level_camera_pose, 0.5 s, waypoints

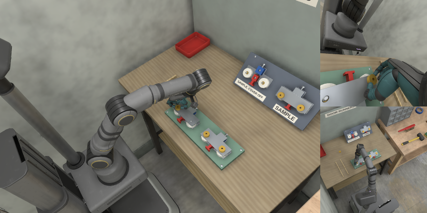R -68 847 667, 0 100 0, -94 0 33, 12, tips 14 22 91, 14 56 92, 5 37 62. Base. Camera 891, -13 77 62, 99 17 0
R483712417500600500406500533012t500500500i500500500m500500500 B500500500

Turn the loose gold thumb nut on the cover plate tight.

R483712416500600500455500589000t503522489i504479488m500500495
